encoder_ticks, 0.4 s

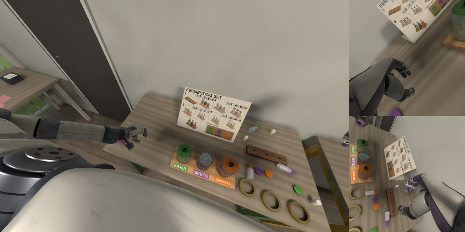R joints 62 94 -54 100 119 -71 -46, 440 -460 427, 0 0 -100, 64 77 0, 44, tips 15 17 124, 24 76 125, 6 77 125, -10 40 66, -21 39 60. L joints 28 84 -81 122 -1 -26 77, 361 331 117, 3 -2 -100, -95 30 -4, 34, tips 15 -22 125, 24 -71 126, 7 -71 125, -10 -40 66, -21 -39 59. Torso joints 914. Base. Head 20 52. Camera 120 26 768, 57 21 -79, 35 -94 0
2758,3120,1429,3184,3406,1241,1521,44,15,17,124,24,76,125,6,77,125,-10,40,66,-21,39,60,2370,3005,1123,3434,2034,1751,2919,34,15,-22,125,24,-71,126,7,-71,125,-10,-40,66,-21,-39,59,914,0,0,2048,2278,2643

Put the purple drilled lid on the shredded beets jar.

2758,3120,1429,3184,3405,1241,1521,45,15,17,124,24,77,125,6,77,125,-10,40,67,-21,39,60,2296,3037,1147,3350,1887,1727,3208,34,15,-22,125,24,-71,126,7,-71,125,-10,-40,66,-21,-39,60,914,0,0,2048,2278,2643
